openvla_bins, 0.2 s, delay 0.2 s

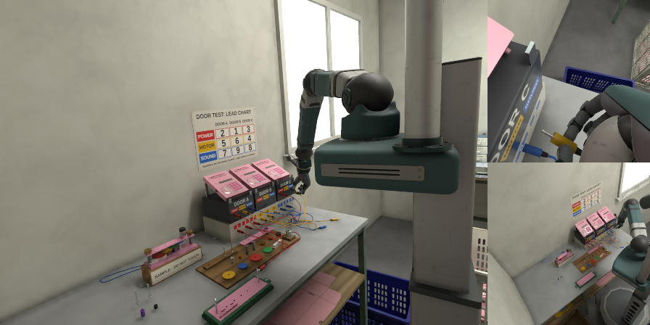R 262 164 1331, -49 86 16, 77 35 53, 0, tips 19 36 106, 20 56 108, 7 45 62. Camera 527, -10 -98 -18

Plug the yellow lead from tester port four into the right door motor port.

124 129 128 111 114 121 0 128 128 128 128 128 128 128 128 128
